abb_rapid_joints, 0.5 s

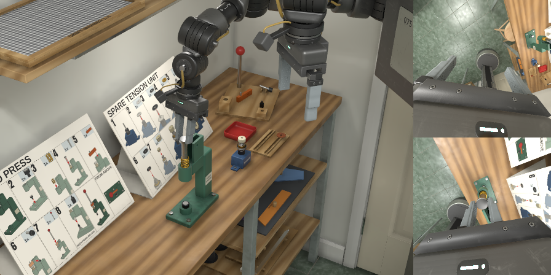R joints 96 16 -110 61 -69 12 -74, 675 -190 273, 12 7 -99, 52 -85 0, 26. L joints 142 8 -145 63 -84 63 122, 577 262 618, 0 0 -100, 0 -100 0, 110. Torso joints 931. Camera 1035 1192 1189, -25 -80 -54, -96 29 0
T_ROB_R: MoveAbsJ [96.4,15.5,-109.9,61.0,-69.0,12.1,-73.8], vmax, fine, tool0;
T_ROB_R: g_MoveTo 25.9;
T_ROB_L: MoveAbsJ [141.5,8.2,-144.6,63.5,-83.7,63.0,122.4], vmax, fine, tool0;
T_ROB_L: g_MoveTo 110.0;
Set_torso [930.7];

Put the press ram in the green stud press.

T_ROB_R: MoveAbsJ [95.3,15.4,-110.2,60.6,-68.1,11.4,-73.9], vmax, fine, tool0;
T_ROB_R: g_MoveTo 0.0;
T_ROB_L: MoveAbsJ [141.6,8.4,-144.4,63.7,-83.7,62.8,122.5], vmax, fine, tool0;
